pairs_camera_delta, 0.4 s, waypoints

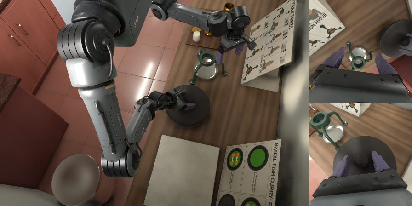R 162 -15 1098, 70 -2 71, 46 78 -43, 68. L 340 -214 1040, 8 53 85, -89 42 -18, 94. Base. Camera 1120, -11 -43 -90

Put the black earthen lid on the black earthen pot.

R: position x=-9 y=-3 z=-14 rotation rx=-0.5 ry=-0.1 rz=+0.1 grip=+2 | L: position x=+0 y=+1 z=-1 | base forward=-1 left=+0 turn_left=+0.0
